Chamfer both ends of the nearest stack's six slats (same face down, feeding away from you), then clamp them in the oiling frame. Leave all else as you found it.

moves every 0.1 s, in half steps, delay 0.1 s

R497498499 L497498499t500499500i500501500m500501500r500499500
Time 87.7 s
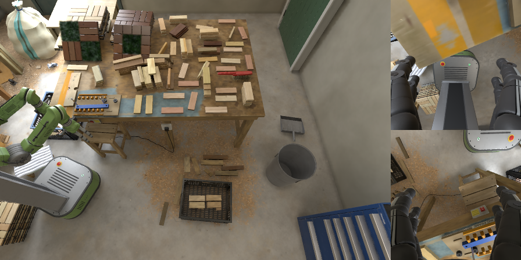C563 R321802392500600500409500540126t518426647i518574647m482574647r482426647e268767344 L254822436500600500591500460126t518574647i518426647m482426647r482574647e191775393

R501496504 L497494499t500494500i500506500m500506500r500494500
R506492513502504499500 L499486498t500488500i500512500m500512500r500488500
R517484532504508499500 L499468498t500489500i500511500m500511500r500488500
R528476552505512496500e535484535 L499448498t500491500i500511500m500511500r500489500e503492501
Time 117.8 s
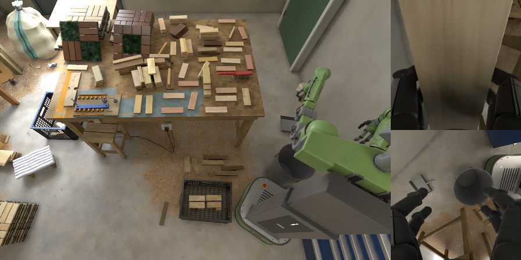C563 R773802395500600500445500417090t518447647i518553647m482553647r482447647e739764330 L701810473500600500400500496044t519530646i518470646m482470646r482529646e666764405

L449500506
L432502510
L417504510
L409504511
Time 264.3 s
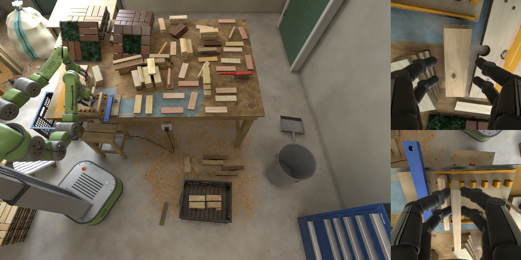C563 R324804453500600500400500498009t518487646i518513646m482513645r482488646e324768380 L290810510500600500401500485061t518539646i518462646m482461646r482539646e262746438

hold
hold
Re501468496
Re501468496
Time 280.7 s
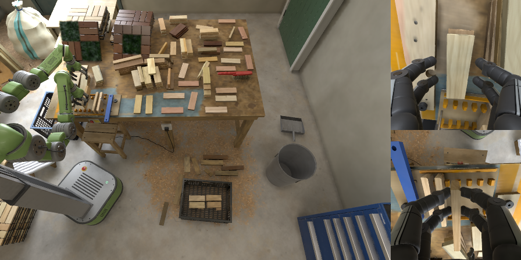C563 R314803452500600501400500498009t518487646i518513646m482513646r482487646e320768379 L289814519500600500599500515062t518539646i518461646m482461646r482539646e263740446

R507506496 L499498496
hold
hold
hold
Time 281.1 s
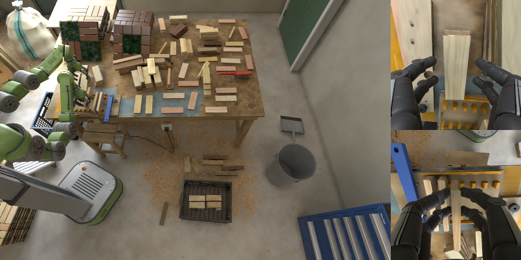C563 R316804452500600500400500498009t518487646i518513646m482513646r482487646e320768380 L289814519500600500599500515062t518539646i518461646m482461646r482539646e263740446

hold
hold
hold
hold
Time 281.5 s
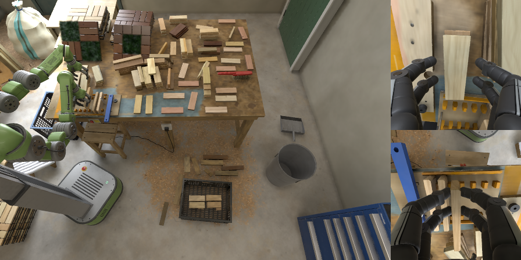C563 R316804452500600500400500498009t518487646i518513646m482513646r482487646e320768380 L289814519500600500599500515062t518539646i518461646m482461646r482539646e263740446

hold
hold
hold
hold
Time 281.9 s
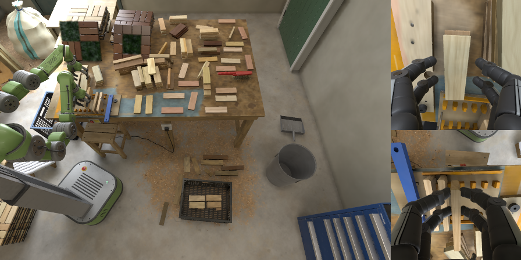C563 R316804452500600500400500498009t518487646i518513646m482513646r482487646e320768380 L289814519500600500599500515062t518539646i518461646m482461646r482539646e263740446

hold
hold
hold
hold
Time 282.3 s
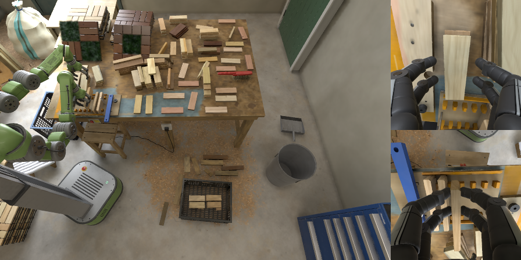C563 R316804452500600500400500498009t518487646i518513646m482513646r482487646e320768380 L289814519500600500599500515062t518539646i518461646m482461646r482539646e263740446

hold
hold
hold
hold
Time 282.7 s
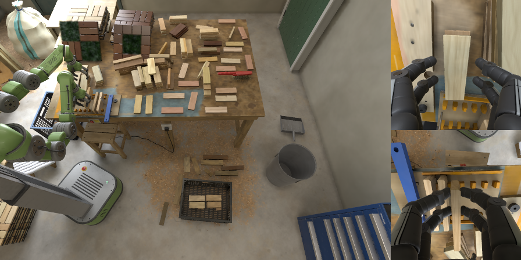C563 R316804452500600500400500498009t518487646i518513646m482513646r482487646e320768380 L289814519500600500599500515062t518539646i518461646m482461646r482539646e263740446

Rm500463476
hold
hold
hold
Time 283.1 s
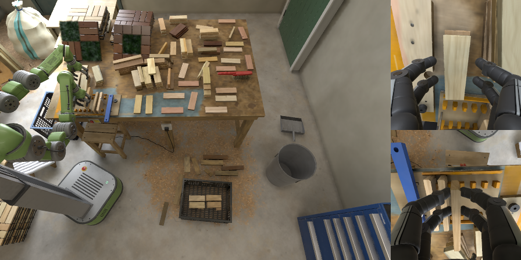C563 R316804452500600500400500498009t518487646i518513646m482513646r482487646e320768380 L289814519500600500599500515062t518539646i518461646m482461646r482539646e263740446

hold
hold
hold
R501502497502500499500 L501502489
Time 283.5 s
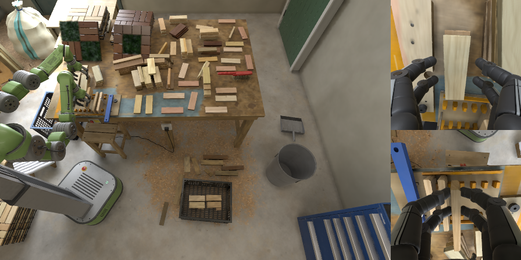C563 R316804452500600500400500498009t518487646i518513646m482513646r482487646e320768380 L289814519500600500599500515062t518539646i518461646m482461646r482539646e263740446

R499508498501500497500 L503506482e499520490
R497520497500500494500e495506497 L503514470500502500500e497542478
R495530497501500491500e492508494 L504520461e496548470
R496534495501500491500 L504528461e498538473
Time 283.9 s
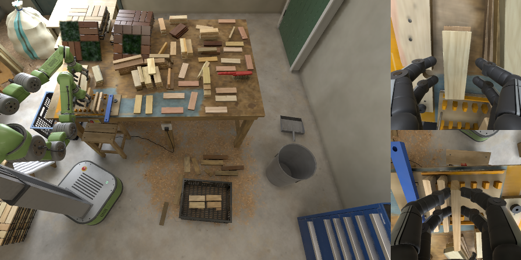C563 R315807452503600500400503498009t518487646i518513646m482513646r482487646e319769379 L289817515500600500599500514062t518539646i518461646m482461646r482539646e262747441

R497532497502500493500e497508497 L505530471e501528483
R499528498e497514497 L503524482e503512495
R499524498e500508500 L501518491e501506502
R501524496e501514497 Le502504506
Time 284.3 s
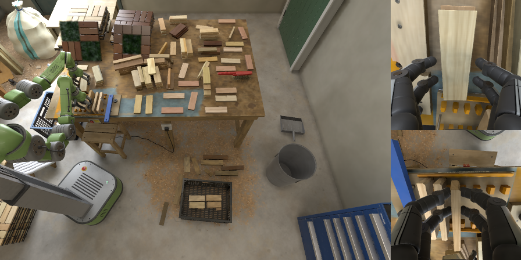C563 R315814452507600500400507498009t518487646i518513646m482513646r482487646e318772378 L290823510500600500599500514062t518539646i518461646m482461646r482539646e262751438

R501520497 Lt500497500i500503500m500503500r500497500
R501516496 L499498498t500492500i500508500m500508500r500492500
R501508497 Lt500488500i500512500m500512500r500488500
R501504497 Lt500498500i500504500m500504500r500496500
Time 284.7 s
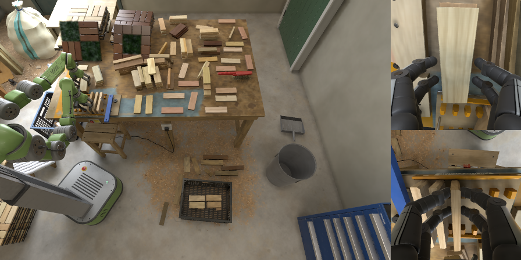C563 R315818452507600501400507498009t518487646i518513646m482513646r482487646e318773377 L290824510500600500599500514057t518536646i518463647m482464646r482536647e262752438

L499494496t500490498i500516497m500515497r500485497
L496478495500496500500t500480494i500530490m500530490r500471490
L489462493500490500500t500472490i500539484m500539484r500460483
L470458487500474500500
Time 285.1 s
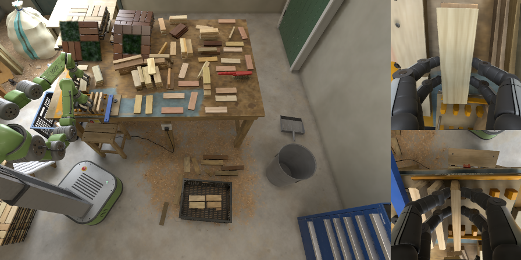C563 R315819452507600501400507498009t518487646i518513646m482513646r482487646e318774377 L290822510500600500599500515045t518530646i518470646m482470646r482530646e261752438

R501500496 L446464476500458500500r500462484
L422478467500438500500
L403490462498424501500
L396498458498416501500
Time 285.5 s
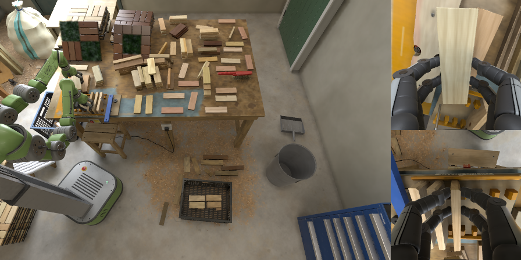C563 R315819452507600501400507498009t518487646i518513646m482513646r482487646e318774377 L279815506501600501591499542044t518529646i518470646m482470646r482530646e255756432

L396498458498414501500
Rt500525487m500462475 L395498457498414501500
L396500458499416503500
L400504459499420503500
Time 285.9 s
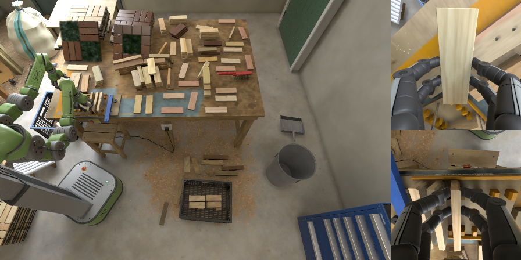C563 R315819452507600501400507498009t518487646i518513646m482513646r482487646e318774377 L258815498501600500551499586044t518529646i518470646m482470646r482530646e245763422

L408510463498426501500
L429524471498440501500
L451540480499458503500
L477556489499478503500
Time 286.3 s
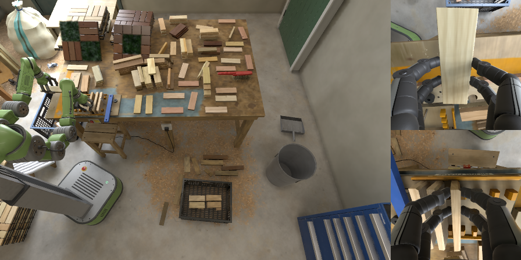C563 R315819452507600501400507498009t518487646i518513646m482513646r482487646e319774377 L240817491501600500502500600044t518529646i518470646m482470646r482530646e238769415

L498562494
L509552497500498500500
L516534499
L516516499
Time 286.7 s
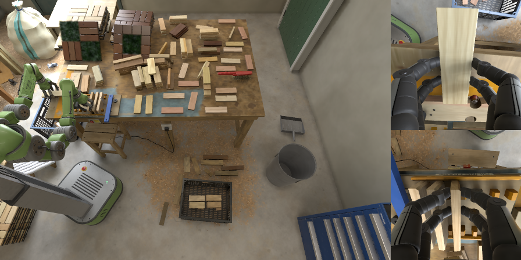C563 R315819452507600501400507498009t518487646i518513646m482513646r482487646e319774377 L238829490500600499492501600044t518529646i518470646m482470646r482530646e237773413

L515504499
L509498497
hold
hold
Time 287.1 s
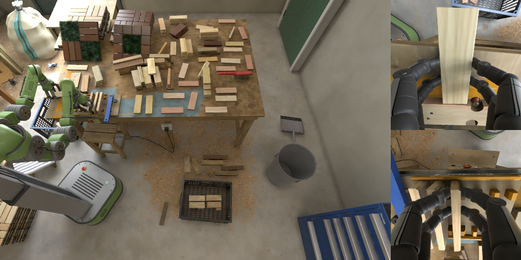C563 R315819452508600501400508498009t518487646i518513646m482513646r482487646e318774377 L239832490500600500492500600044t518529646i518470646m482470646r482530646e238774413

hold
Rt500514494i500479490m500477488r500521490 L506498498
Rt500501499i500498499m500497499r500502499 L505498503
Rt500499500i500501500m500501500r500499500 L503498509
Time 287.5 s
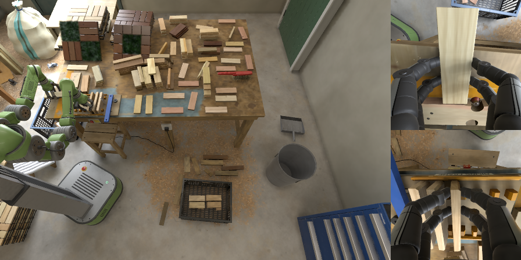C563 R315819452507600501400507498009t518487646i518513646m482513646r482487646e319774377 L239832490500600500492500600044t518529646i518470646m482470646r482529646e238774413

Rt500499500i500501500m500501500r500499500 L502498518
R499498498t500499500i500501500m500501500r500499500 L501498527
Rt500498500i500502500m500502500r500498500 L500498532
R499496498t500492500i500508500m500509500r500492500 L500498534
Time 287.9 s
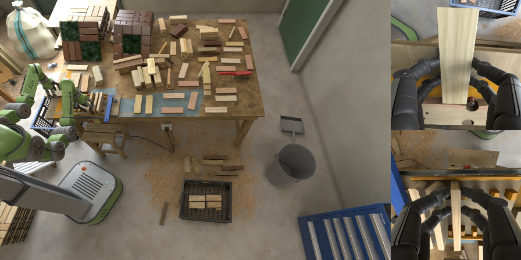C563 R315819452507600501400507498014t518484646i518515646m482515647r482485646e319774377 L239832494500600500492500600044t518529646i518470646m482470646r482529646e238773417

R499492498t500492500m500508500r500491500 L502498531
R499478498t500495500r500490500 L502498533
R497464499r500492500 L500498534
R498454501r500498500 L501498535
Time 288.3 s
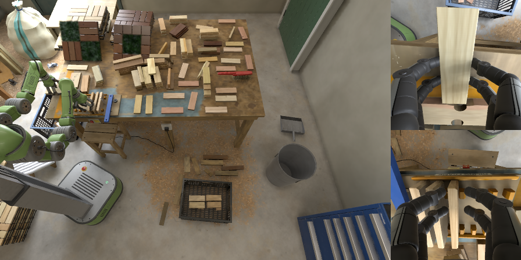C563 R314816452507600501400507498030t518477646i518523646m482523647r482475646e318772377 L239832501500600499492501600044t518529646i518470646m482469646r482529646e238769425

R498454501r500502500 L500498534
R499466498 L500496534
R499480498 L497494530
R499492498 L485486520
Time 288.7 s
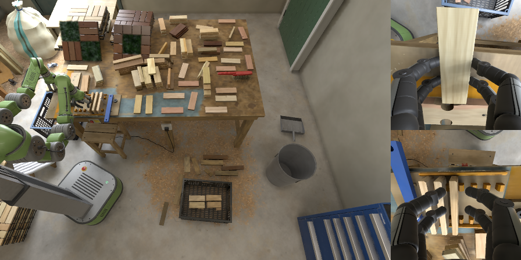C563 R314808452507600501400507498030t518477646i518523646m482523647r482475646e318769379 L238832507500600499493501600044t518529646i518470646m482469646r482529646e237766430

L474476504502496499500
R501498496 L468468487503486501500
L470466478503470501500
L479474475500442500500
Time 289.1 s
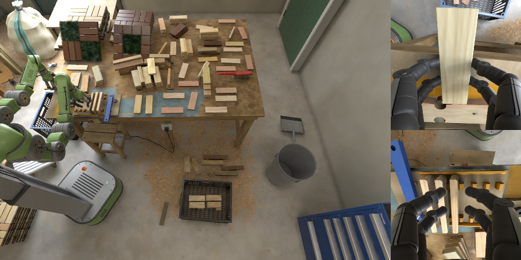C563 R314807453507600501400507498030t518477646i518523646m482523647r482476646e318769379 L234828509500600500488500599044t518529646i518470646m482470646r482529646e236765431

L490486476499416498500
L499494477498400501500
L503498478498392501500
L503498478500388500500
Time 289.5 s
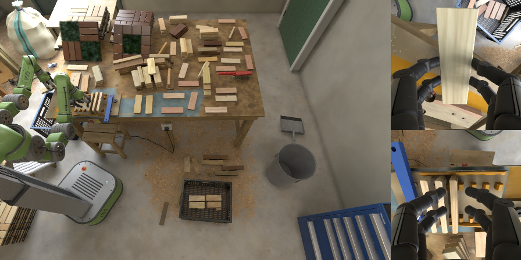C563 R313807452507600501400507498030t518477646i518523646m482523647r482476646e318769379 L231825504500600500439500579044t518529646i518470646m482470646r482529646e234768427

L503498476500388500500
L500498475500388500500
L503496476500388500500
L501498477500388500500
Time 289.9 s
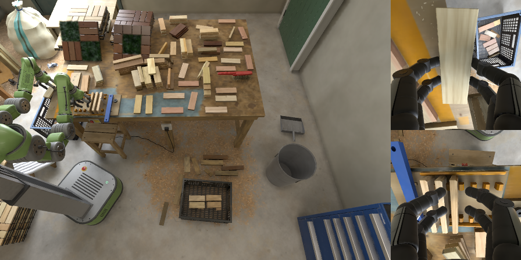C563 R313807452507600501400507498030t518477646i518523646m482523647r482476646e318769379 L232825500500600501401500512044t518529646i518470646m482470646r482529646e235772423

L503498478500388500500
L501498479499388498500
L503498476499388498500
L501496477500388500500
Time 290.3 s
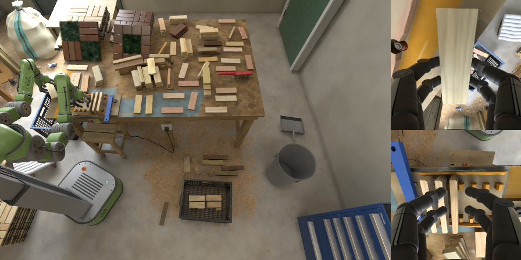C563 R313807452507600501400507498030t518477646i518523646m482523647r482476646e318769379 L232825496500600500422500437044t518529646i518470646m482470646r482529646e235776419

L503498476500390500500
L504506480500404500500
L506520481497426499500
L512530486498454501500
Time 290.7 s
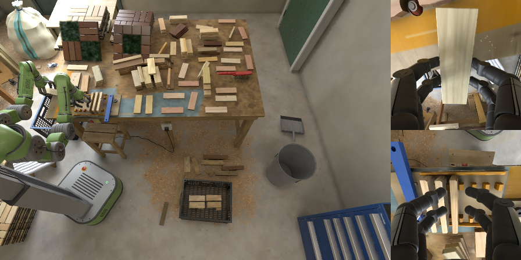C563 R313807452507600501400507498030t518477646i518523646m482523647r482476646e318769379 L232825491500600500487500401044t518529646i518470646m482470646r482529646e235779416

L516532491500480500500
L518520496502494499500
L515506501
L510498511
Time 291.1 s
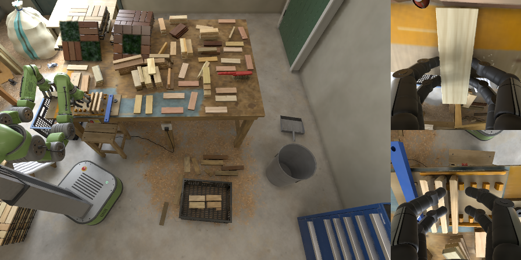C563 R313807452507600501400507498030t518477646i518523646m482523647r482476646e318769379 L235832490500600500508500400044t518529646i518470646m482470646r482529646e236782414

L503498522
R501498497500498500500 L503498528
R499498498502494499500t500501500i500499500m500499500r500502500 L502498531
R491494499503480495500t500503499i500496499m500495498r500504499 L502498531
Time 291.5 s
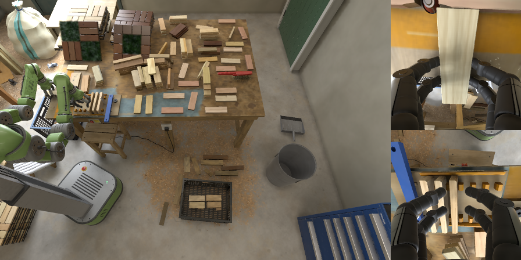C563 R313807452507600501400507497030t518477646i518523646m482523647r482476646e318769379 L236832494500600500508500400044t518529646i518470646m482470646r482529646e236780417

R480490498507460489500t500501500i500499500m500499500r500501500 L500498534
R470482497512438486500t500503500i500496499m500495499r500504499 L500498534
R461480496518420484500t500506498i500490497m500490497r500510497 L500498534
R457476497523412486500t500499501i500501501m500501501r500499501 L502498533
